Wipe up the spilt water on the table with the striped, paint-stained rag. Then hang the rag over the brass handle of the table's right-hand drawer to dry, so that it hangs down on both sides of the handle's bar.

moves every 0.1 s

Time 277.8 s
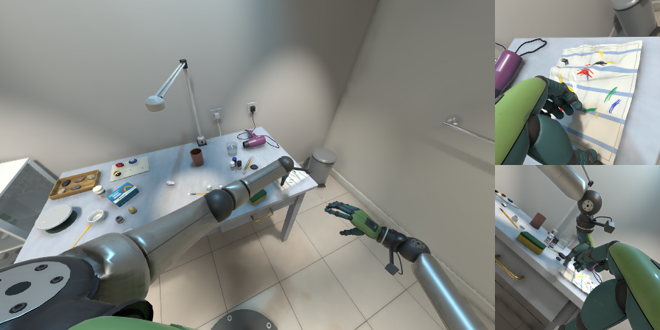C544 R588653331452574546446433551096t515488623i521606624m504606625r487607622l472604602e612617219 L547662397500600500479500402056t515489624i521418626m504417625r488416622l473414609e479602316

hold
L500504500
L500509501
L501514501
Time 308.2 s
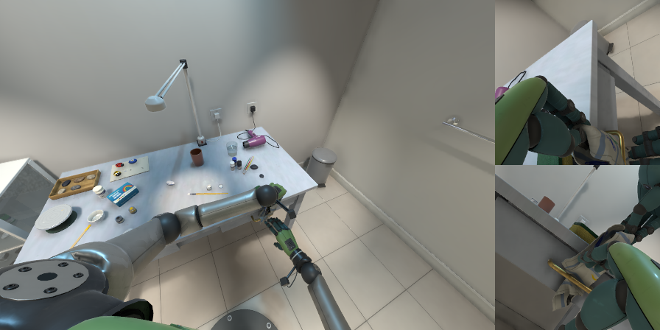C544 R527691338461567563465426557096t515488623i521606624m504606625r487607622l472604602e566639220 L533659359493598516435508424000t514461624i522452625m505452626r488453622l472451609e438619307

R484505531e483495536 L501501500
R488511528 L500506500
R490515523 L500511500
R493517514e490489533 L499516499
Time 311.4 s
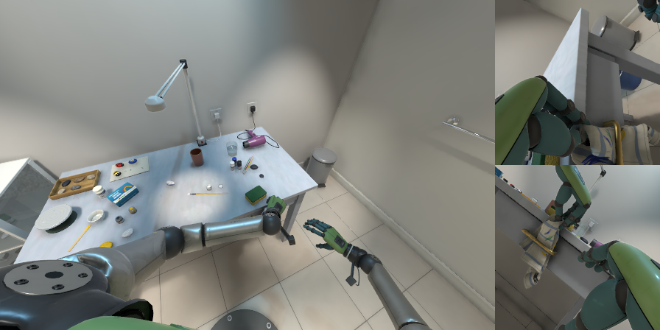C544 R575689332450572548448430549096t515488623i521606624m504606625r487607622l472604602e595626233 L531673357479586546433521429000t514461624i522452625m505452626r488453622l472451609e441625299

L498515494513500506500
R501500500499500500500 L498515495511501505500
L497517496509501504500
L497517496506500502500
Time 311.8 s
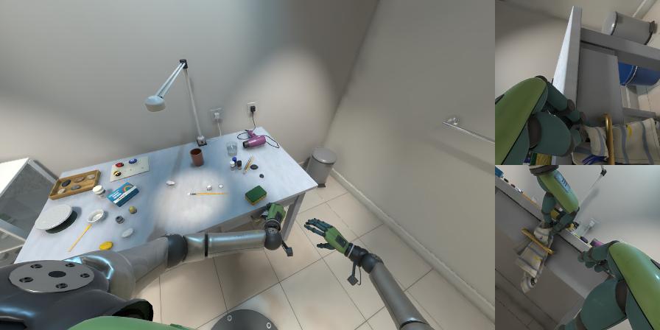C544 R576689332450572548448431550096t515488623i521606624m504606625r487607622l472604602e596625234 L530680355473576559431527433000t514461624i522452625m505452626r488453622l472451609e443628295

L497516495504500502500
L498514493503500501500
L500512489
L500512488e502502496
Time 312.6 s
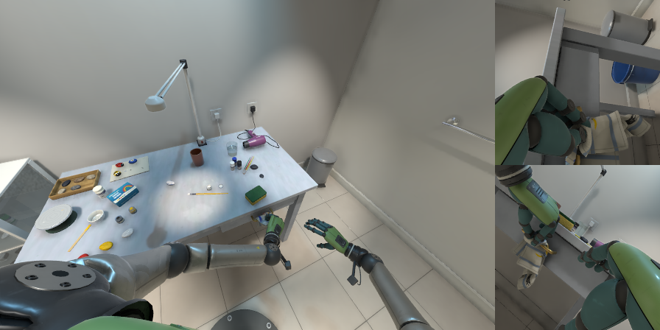C544 R576689332450572548448431550096t515488623i521606624m504606625r487607622l472604602e596626234 L529691349472574561431529434000t514461624i522452625m505452626r488453622l472451609e446631290

L500504499
hold
hold
hold
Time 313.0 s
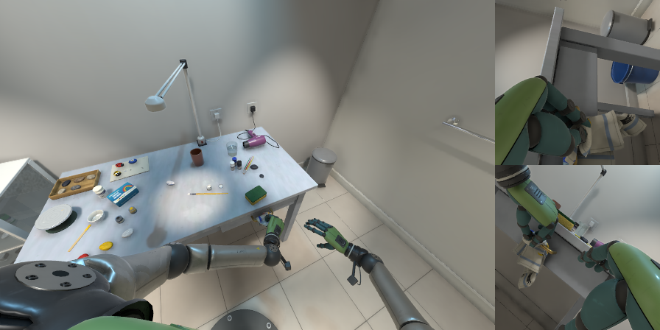C544 R576689332450572548448431550096t515488623i521606624m504606625r487607622l472604602e596626234 L529691349472574561431529434000t514461624i522452625m505452626r488453622l472451609e446631289

hold
L501504498501500501500
L502508496502500501500
L502513494503500502500
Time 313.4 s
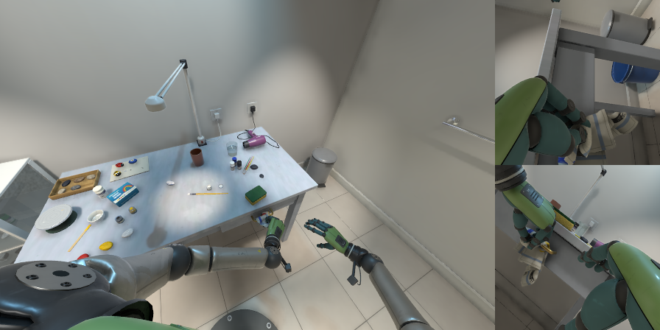C544 R576689332450572548448431550096t515488623i521606624m504606625r487607622l472604602e596626234 L530693348472573562431529434000t514461624i522452625m505452626r488453622l472451609e447632288

L502515495504500502500
L501517495504500502500
L501517496504501501500
L500515497503501501500
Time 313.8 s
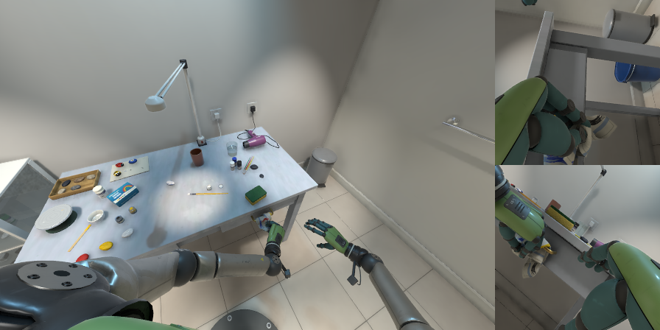C544 R576689332450572548448431550096t515488623i521606624m504606625r487607622l472604602e596626234 L530700346470568567429531436000t514461624i522452625m505452626r488453622l472451609e452633286

L500511498502500501500
L500506499
hold
hold
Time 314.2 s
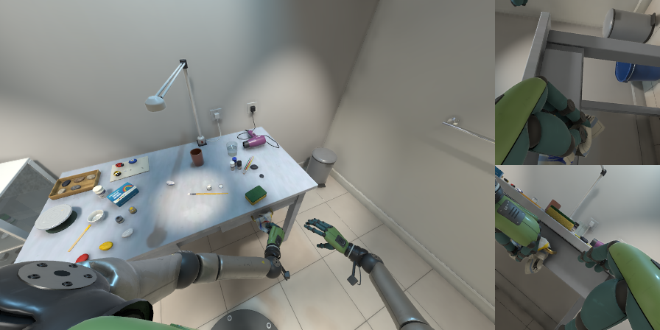C544 R576689332450572548448431550096t515488623i521606624m504606625r487607622l472604602e596626234 L530703346469567568429532437000t514461624i522452625m505452626r488453622l472451609e454634284

hold
hold
Lt507458475
Lt506468483i497516492m500506495r499495501l499495501
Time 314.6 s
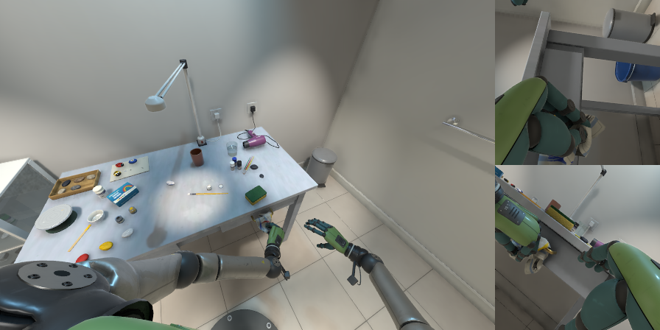C544 R576689332450572548448431550096t515488623i521606624m504606625r487607622l472604602e596626234 L530703346469567568429531437000t514461624i522452625m505452626r488453622l472451609e454634284

Lt502495496i499494500m499488499r499483501l498486502
Lt501519500i500475501m499476501r499474500l499474501
Lt502526501i500474501m500473501r500476499l502475499
Lt501526502i499478499m500481500r501485499
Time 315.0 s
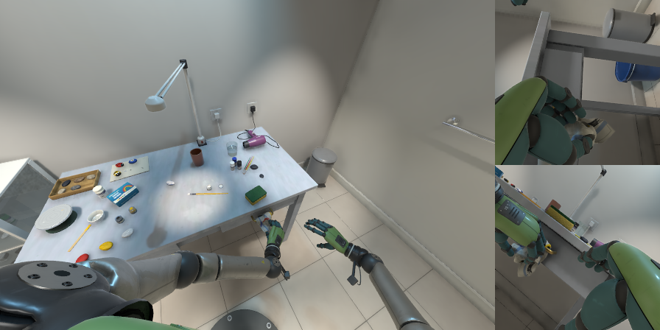C544 R576689332450572548448431550096t515488623i521606624m504606625r487607622l472604602e596626234 L530703346469567568429531437035t515479624i522429626m504428626r487426622l472424610e454634284

Lt500511500i499489499m500491499r501493499l502492498
Li500496500
Li500499500l500499500
Lr500499500
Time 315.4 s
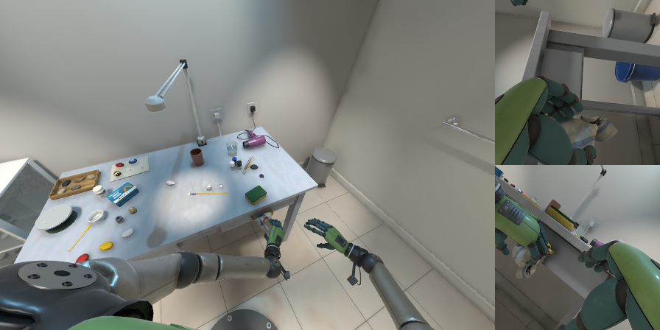C544 R576689332450572548448431550096t515488623i521606624m504606625r487607622l472604602e596626234 L530703346469567568429531437047t515485624i521422625m504422625r487422621l473420609e454634285

hold
hold
hold
L501498498
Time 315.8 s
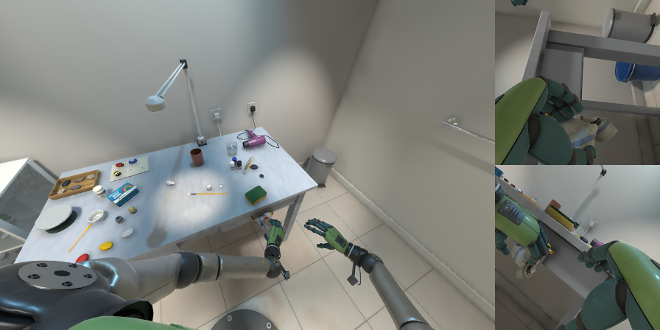C544 R576689332450572548448431550096t515488623i521606624m504606625r487607622l472604602e596626234 L530703346469567568429531437047t515485624i521423625m504422625r487422621l473420609e454634285

L502495494
L504489489
L506484483
L507479477
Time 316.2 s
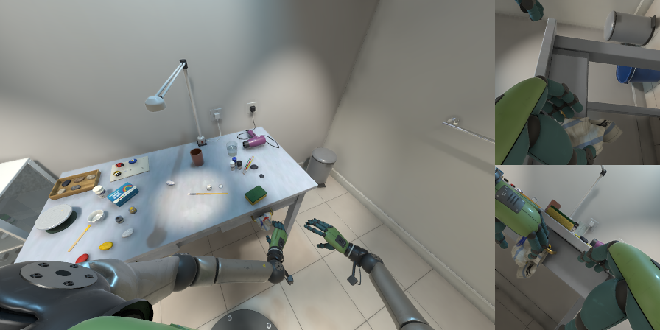C544 R576689332450572548448431550096t515488623i521606624m504606625r487607622l472604602e596626234 L532697340469567568429531437047t515485624i521423625m504422625r487422621l473420609e452634283

L505476473e492502495
L501474469e489503494
L498473466e487504491
L497475467e489504489
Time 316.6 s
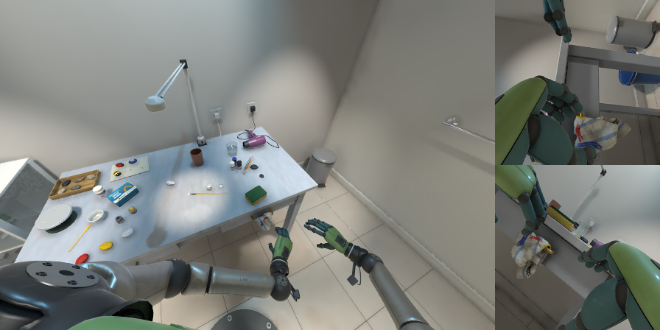C544 R576689332450572548448431550096t515488623i521606624m504606625r487607622l472604602e596626234 L532685326470567568429531437047t515485624i521423625m504422625r487422621l473420609e447636280

L497479473e493503491
L497485481
L498491488
L500496495
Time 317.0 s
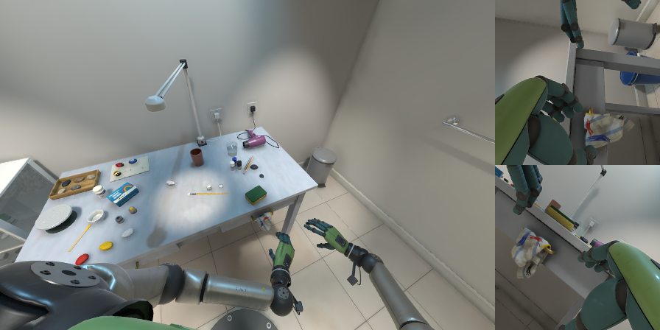C544 R576689332450572548448431550096t515488623i521606624m504606625r487607622l472604602e596626234 L531680318469567568429531437047t515485624i521423625m504422625r487422621l473420609e445636277

hold
L500500500
hold
hold
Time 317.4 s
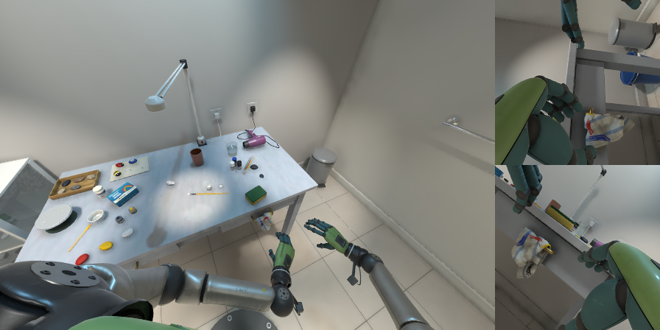C544 R576689332450572548448431550096t515488623i521606624m504606625r487607622l472604602e596626234 L531680318469567568429531437047t515485624i521423625m504422625r487422621l473420609e445637277

hold
hold
hold
hold
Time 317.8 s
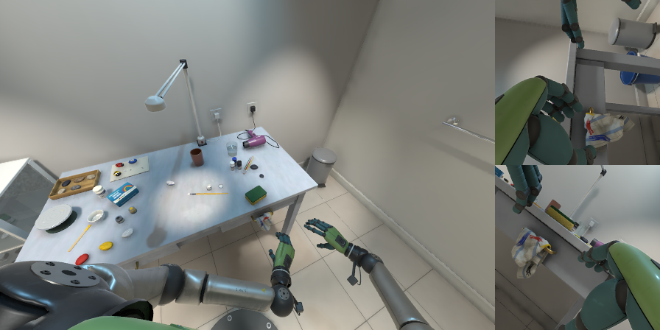C544 R576689332450572548448431550096t515488623i521606624m504606625r487607622l472604602e596626234 L531680318469567568429531437047t515485624i521423625m504422625r487422621l473420609e445637277

hold
hold
hold
hold
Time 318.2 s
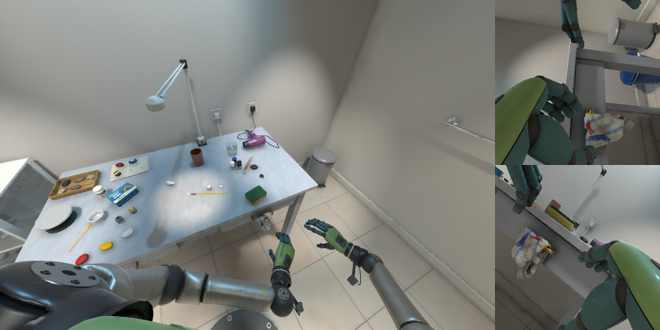C544 R576689332450572548448431550096t515488623i521606624m504606625r487607622l472604602e596626234 L531680318469567568429531437047t515485624i521423625m504422625r487422621l473420609e445637277

hold
hold
hold
hold
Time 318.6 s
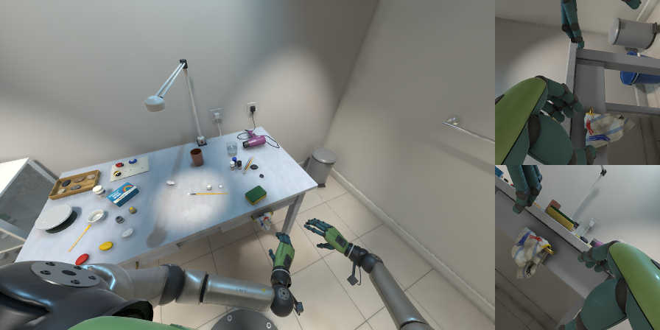C544 R576689332450572548448431550096t515488623i521606624m504606625r487607622l472604602e596626234 L531680318469567568429531437047t515485624i521423625m504422625r487422621l473420609e445637277

done
